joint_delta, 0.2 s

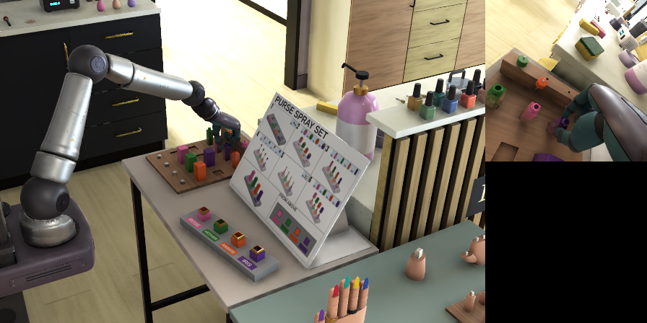R joints -39 41 -25 81 0 27 28, 658 214 65, 0 0 -100, 100 -5 0, 8, tips 15 30 124, 15 63 125, 6 43 74, -10 40 66, -22 39 60. Torso joints 557. Base. Camera -84 -1344 1033, 39 76 -51, 89 -45 1

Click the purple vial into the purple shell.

R500500500500500500500495t500502500i500495500m500500500r500500500l500500500 B500500500
